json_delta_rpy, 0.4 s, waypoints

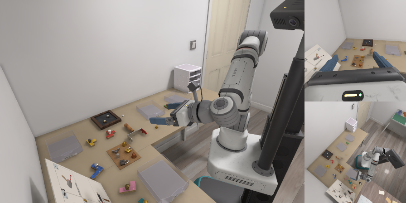R 350 354 1161, 93 -20 -31, -21 -98 -1, 110. Base. Camera 165 859 1489, 36 -81 -46, -92 -38 -4

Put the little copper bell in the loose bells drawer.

{"arm": {"position": {"x": 3.3, "y": 2.9, "z": -2.6}, "rotation": {"roll": -0.2, "pitch": 0.2, "yaw": 0.0}}, "base": {"forward": 79.5, "left": 5.6, "turn_left": 12.7}}
